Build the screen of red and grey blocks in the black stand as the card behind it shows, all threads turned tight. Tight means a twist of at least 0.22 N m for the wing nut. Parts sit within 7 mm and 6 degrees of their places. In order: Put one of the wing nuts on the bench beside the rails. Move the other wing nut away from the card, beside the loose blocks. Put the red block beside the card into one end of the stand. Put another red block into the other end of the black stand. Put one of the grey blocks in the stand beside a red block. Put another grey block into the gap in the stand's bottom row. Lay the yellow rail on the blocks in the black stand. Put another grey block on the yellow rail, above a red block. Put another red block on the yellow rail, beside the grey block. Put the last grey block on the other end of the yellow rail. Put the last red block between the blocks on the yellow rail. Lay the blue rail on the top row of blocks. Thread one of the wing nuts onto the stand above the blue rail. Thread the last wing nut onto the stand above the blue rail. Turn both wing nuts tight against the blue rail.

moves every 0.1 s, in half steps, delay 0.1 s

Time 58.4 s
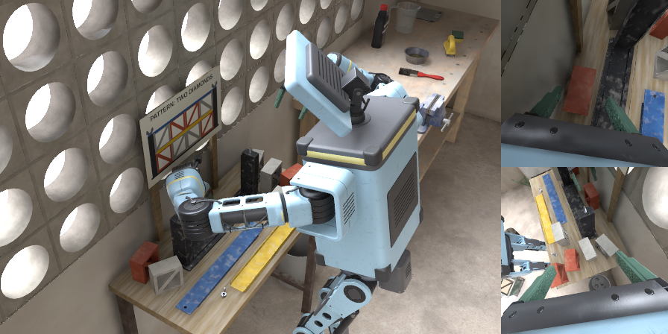C539 R540790693462582457426501568110e632776716 L458835629517583553586513451081e466771528

hold
L500500500500500500500
hold
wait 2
L503514510498500496500
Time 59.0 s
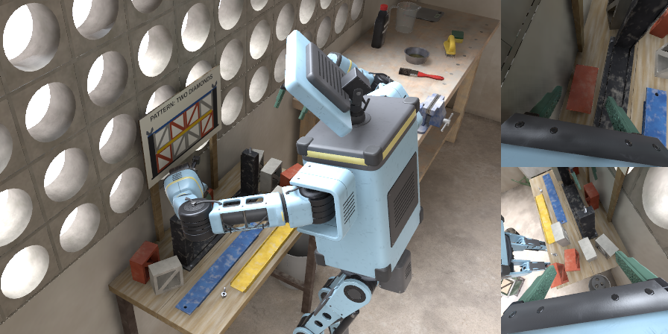C539 R540790693462582457426501568110e632776716 L458835629517583553586514451081e466771528

L506530518498500493500
L510538523495500494500
L510536523496500495500
L508530519496500495500
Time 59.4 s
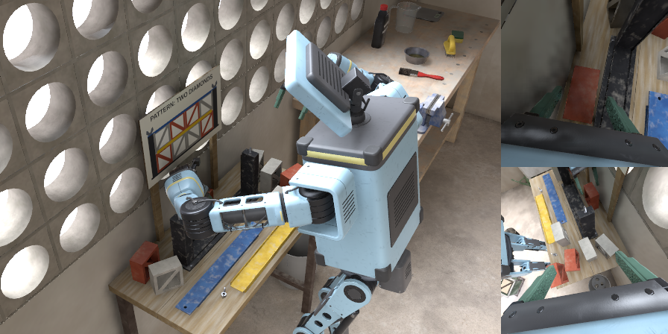C539 R540790693462582457426501568110e632776716 L459842634521584551586508450081e467776534

L506524512498500496500
L504518511500500497500
L503516510500500497500
L501508506498500499500
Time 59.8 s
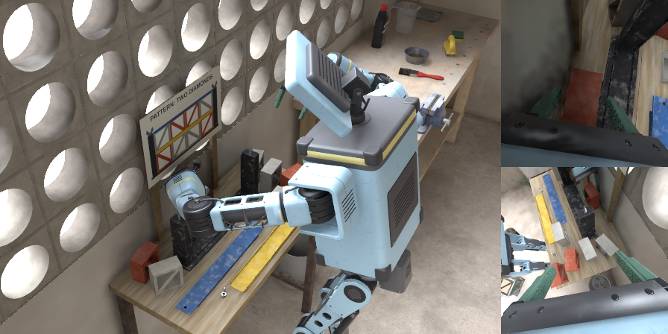C539 R540790693462582457426501568110e632776716 L460846636524583550586505450081e468778538

L502502501
hold
hold
hold
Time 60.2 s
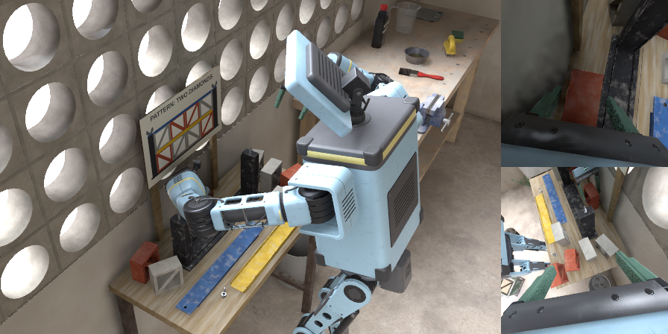C539 R540790693462582457426501568110e632776716 L461847636524584549586505450081e469779539

L499500502500500500460
L500500500500500500460
L500500500500500500460
L500500500500500500460
L500502500500500500490
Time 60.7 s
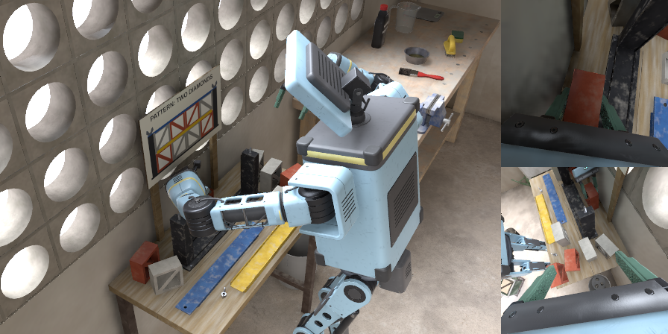C539 R540790693462582457426501568110e632776716 L461847636524584549586505450050e469779539

L500502500500500500490
L500502500500500500490
hold
hold
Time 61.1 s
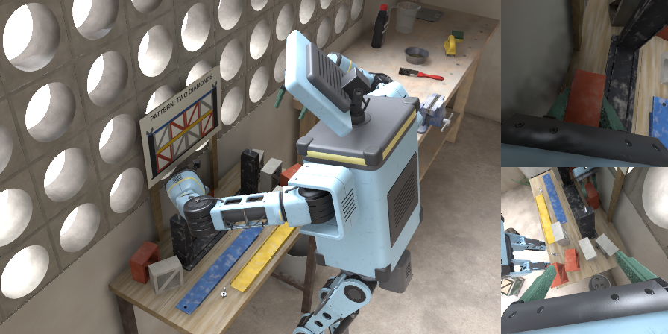C539 R540790693462582457426501568110e632776716 L460847637524584549586504450050e469779539

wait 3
L502480501
L509460505
L534446519504502495500
L565452528505506491500
L584464535503506490500e498486519
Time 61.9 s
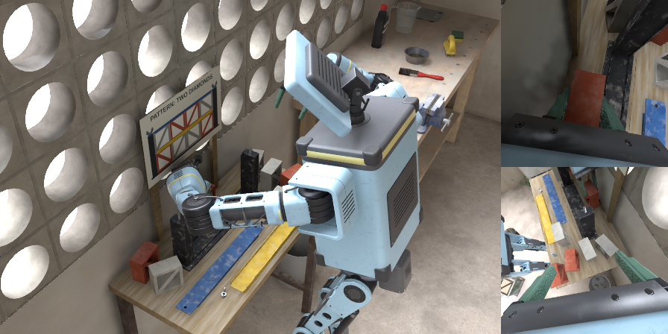C539 R540790693462582457426501568110e632776716 L466840639527583549586503449050e468775539

L587468538502504491500e499482527
L588478533498504496500
L588488528496502502500
L578504520495500504500
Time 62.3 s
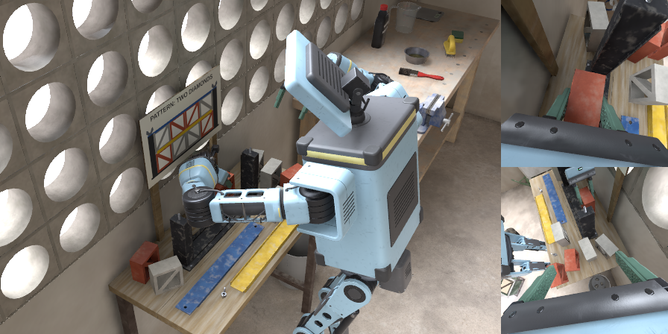C539 R540790693462582457426501568110e632776716 L485834646532582548584499446050e468772546

L561516512495500504500
L533526506
L512530501
L500522497
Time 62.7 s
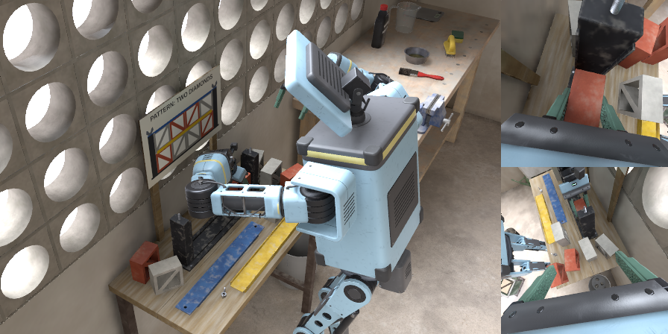C539 R540790693462582457426501568110e632776716 L496839649530584546584499446050e469773550

L498508499
hold
hold
hold
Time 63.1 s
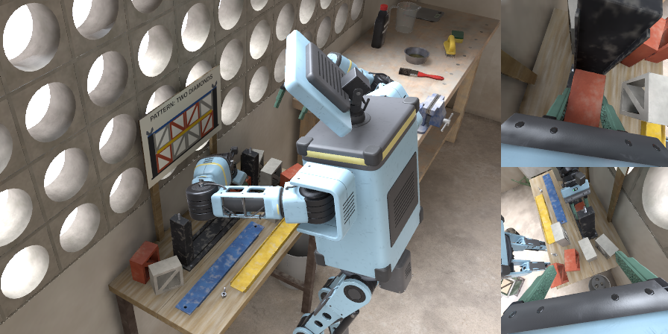C539 R540790693462582457426501568110e632776716 L496841649530584546584499446050e469774550

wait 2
L500504500499498502500
L499510502500498503500
L500512503
L502510504
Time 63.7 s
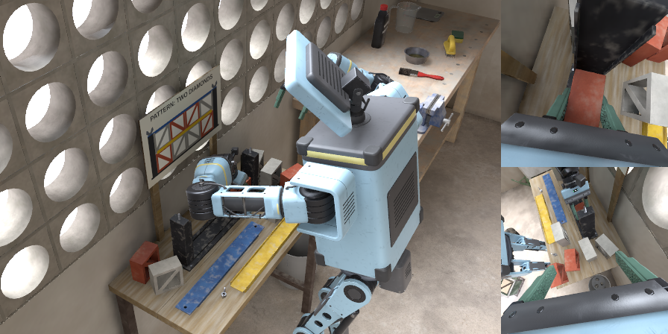C539 R540790693462582457426501568110e632776716 L495843649529584546585500447050e470775551

L507504508
L509500512
L509500512
L505500509
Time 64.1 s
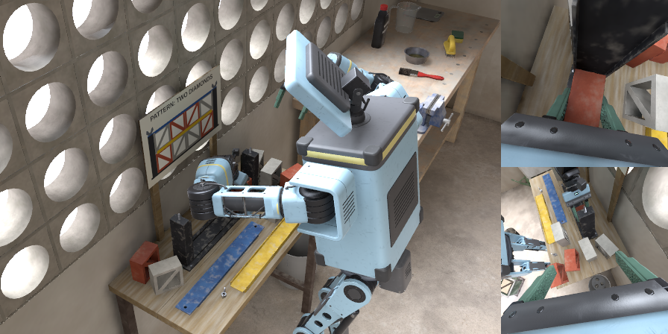C539 R540790693462582457426501568110e632776716 L497844651529584546585500447050e470775553

L504500505
hold
hold
hold
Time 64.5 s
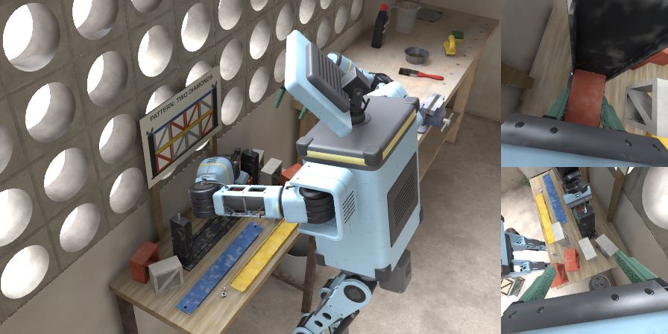C539 R540790693462582457426501568110e632776716 L497845652529584546585500447050e471776554

hold
hold
hold
hold
L502500501500500500518
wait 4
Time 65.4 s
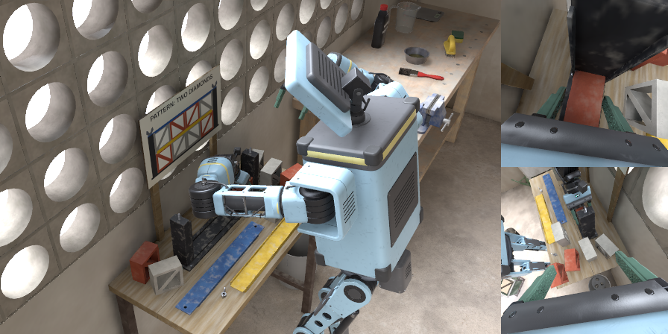C539 R540790693462582457426501568110e632776716 L498845652529584546585500447068e471776554

hold
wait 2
L493478487
L487454475
L490440467
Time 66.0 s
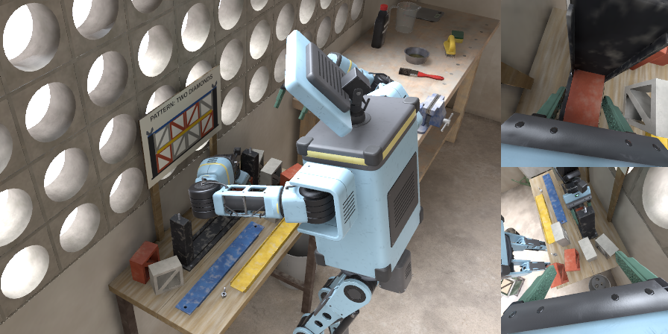C539 R540790693462582457426501568110e632776716 L497842651529584546585500447068e469773551

L507440465501500498500e484458462
L544446473503500500500
L582456483504498501503
L602466493
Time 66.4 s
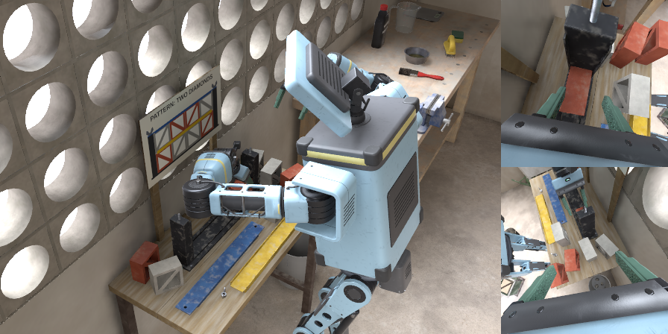C539 R540790692462582457426501568110e632776716 L502830644528583548585501447068e467765546

L605474498501500498500
L605480506
L605486511
L608494518e525506572
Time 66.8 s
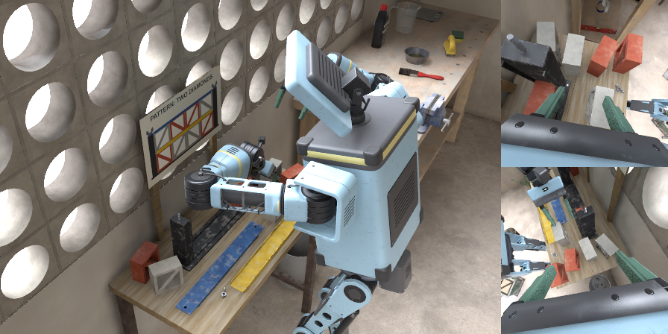C539 R540790693462582457426501568110e632776716 L525824644528583549585502448071e469764555

L607504522e533512579
L604514526497502500500
L601522530
L594532535497502500500
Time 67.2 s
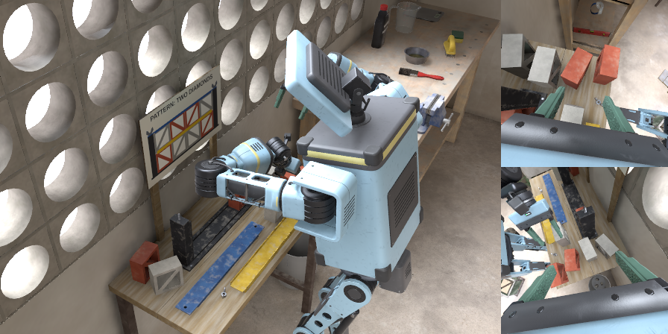C539 R540790693462582457426501568110e632776716 L548826649529583547585501447071e478769573

L586540539
L565536533497500500500e550528557
L546528523e536516538
L523516513
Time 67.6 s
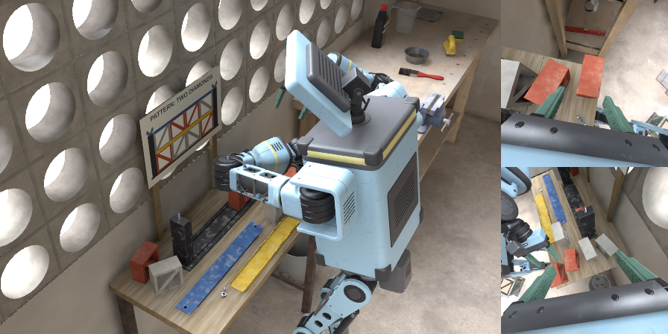C539 R540790693462582457426501568110e632776716 L563833656529584545585500447071e487774584

L509506505
L502502501
hold
hold
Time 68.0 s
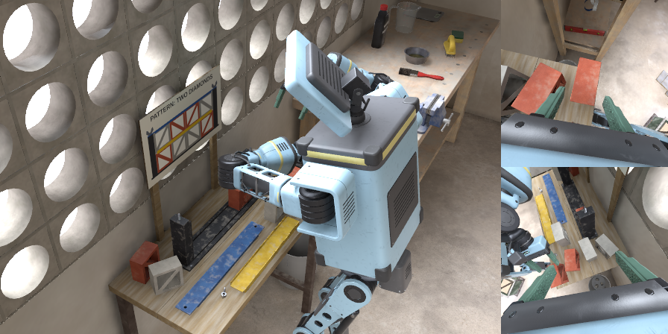C539 R540790693462582457426501568110e632776716 L567835658529584545585500447071e490776587

hold
hold
L504514508
L511530516
L514538518498502499500
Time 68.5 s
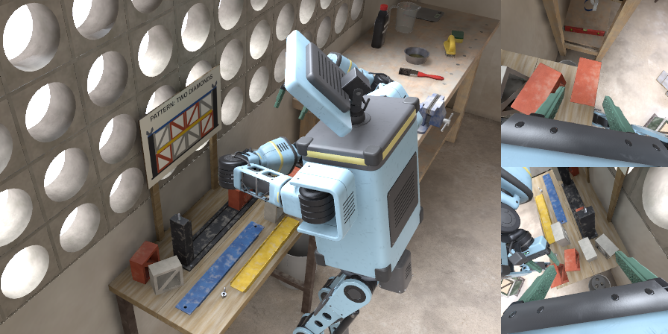C539 R540790692462582457426501568110e632776716 L567837659529584545585500447071e492778588

L514536518
L511530516500500500500
L509524512
L505518509
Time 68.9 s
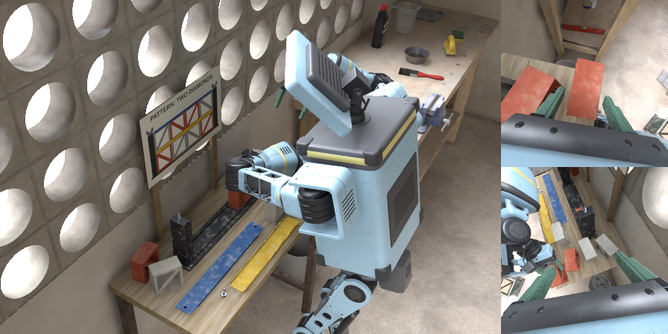C539 R540790693462582457426501568110e632776716 L570845663529584545584499446071e496782590

L504516508
L504508505
hold
L500500500
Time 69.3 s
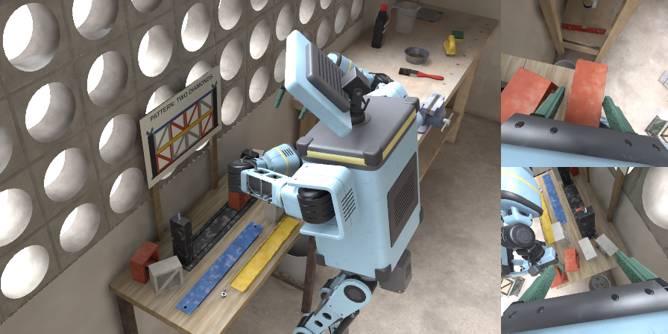C539 R540790693462582457426501568110e632776716 L571847664529584545584499446071e497783591

L498500499500500500460
L498500499500500500460
L500500500500500500460
L500500500500500500460
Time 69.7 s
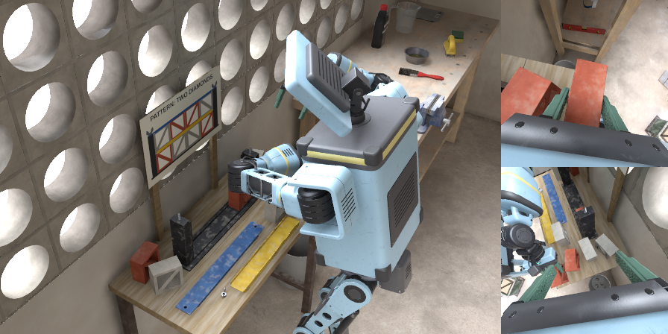C539 R540790693462582457426501568110e632776716 L571847664529584545584499446050e497783590

L500500500500500500490
L500500500500500500490
L500500500500500500490
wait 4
L500472497500498500500
L498442493497496500500e488462503
L495412481493488499500e480444502
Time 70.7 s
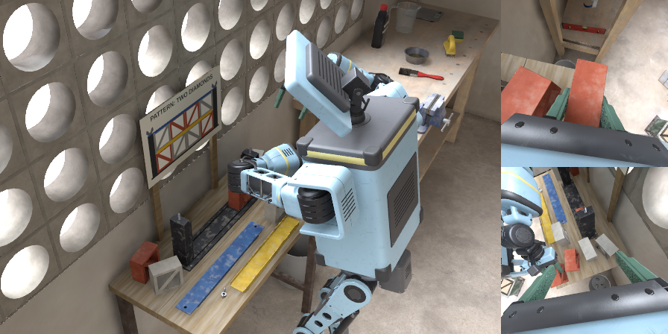C539 R540790693462582457426501568110e632776716 L571844663529585544585499447050e496780591

L490400464488480499500e475442496
L476404453487472497500e468448485
L458412452488466496500e463454476
L449428455491462495500e462462468
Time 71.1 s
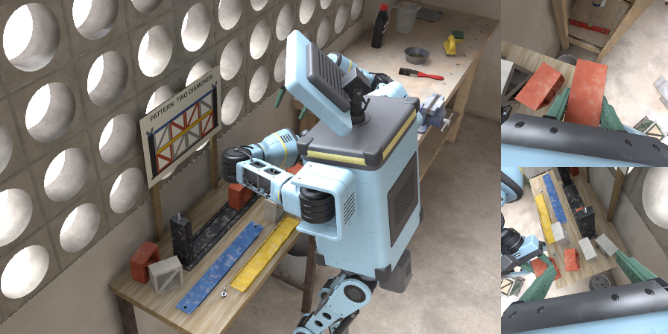C539 R540790693462582457426501568110e632776716 L566825655522589541592494462050e490769588

L442440457492462497500e461466462
L438448459492462497500e461470459
L434456461494462495500e462476455
L433462463495462496500e464480452
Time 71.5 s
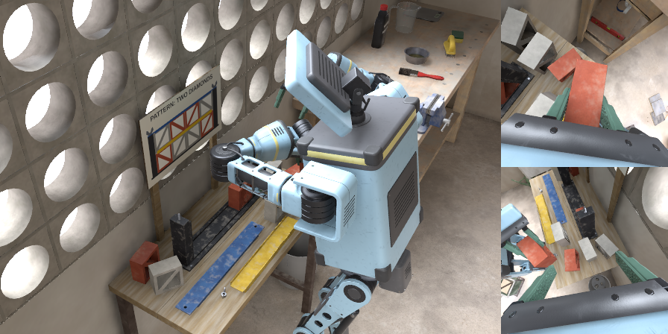C539 R540791693462582457426501568110e632776716 L554813646513591540599490490050e481762580

L431468464497460498500e467480451
L431474464498460499500e468484450
L430476466498460499500e469486448
L429478467500460497500e473486446
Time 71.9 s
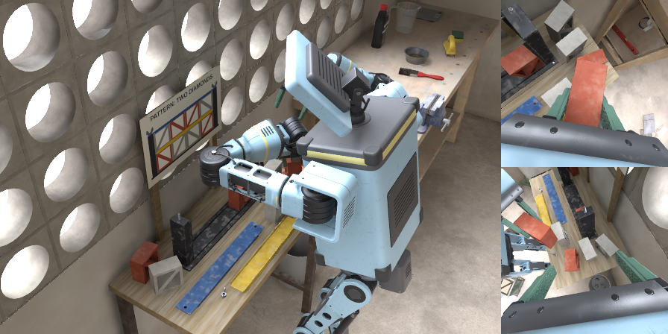C539 R540790693462582457426501568110e632776716 L539807638503592540598488519050e475759569

L429484467500462497500e475490445
L432488467500462500500e478492447
L432488467500460500500e483492451
L433490468500462500500e484494452
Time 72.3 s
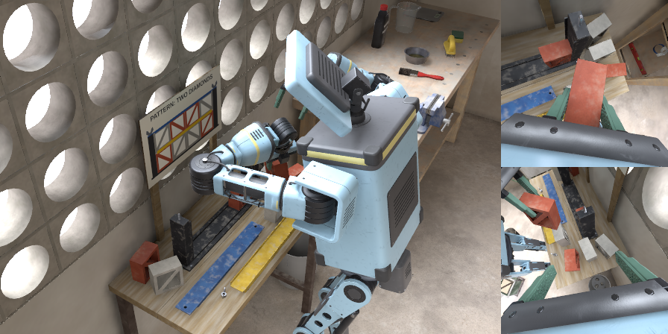C539 R540790693462582457426501568110e632776716 L524804631493592539588487547050e470757557

L435494470500462500500e486496453
L435496470500462500500e489496456
L437498471502462501500e490496457
L438502469500462503500e492500461
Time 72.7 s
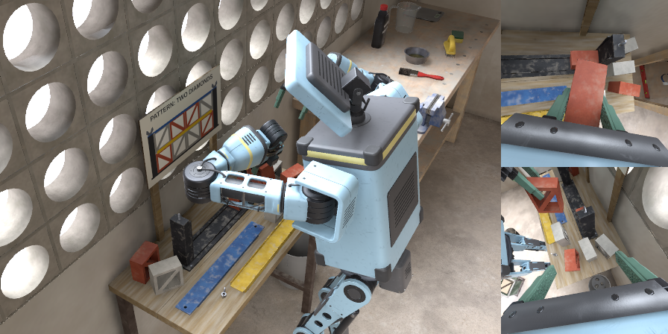C539 R540790693462582457426501568110e632776716 L511803625483592536573487567050e467757550

L438500469499462502500e493500464
L439502470499460502500e493500467
L441506472500462503500e496502469
L444508471500462503500e498502473
